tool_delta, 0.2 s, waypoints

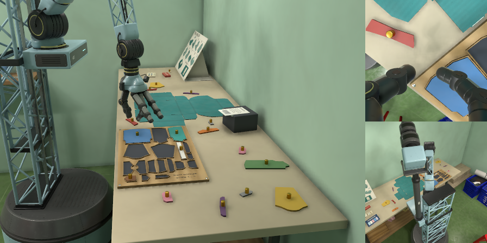R -208 525 1452, 0 100 -1, 79 -1 -61, 31, tips 0 -28 176, 30 124 158, 0 26 178, -30 125 157. Base. Camera 582, 0 36 93, 100 0 0

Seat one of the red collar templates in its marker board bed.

R530462504501500498501t500500500i500501500m500501500r500499501 B500500500
